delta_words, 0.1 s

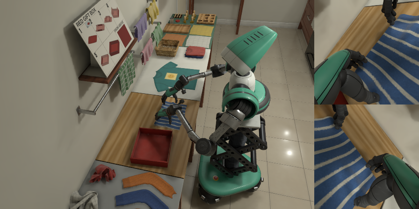R 32 1267 1375, -1 100 1, -99 -1 -11, 81, tips 15 -1 125, 21 95 126, 4 95 125, -12 96 122, -28 94 107. L -16 1265 1188, -2 100 1, 77 2 -63, 83, tips 15 2 124, 21 -96 125, 4 -96 125, -13 -96 121, -27 -96 107. Base. Camera 1303, -4 68 73, 100 6 0

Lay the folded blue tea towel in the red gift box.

R left 1 up 1 near 1 ccw 1 close 7t500505500i500494500m500493500r500493500l500492502 L right 2 up 1 cw 1 close 9t500493500i500507500m500507500r500507500l500507502 B500500500
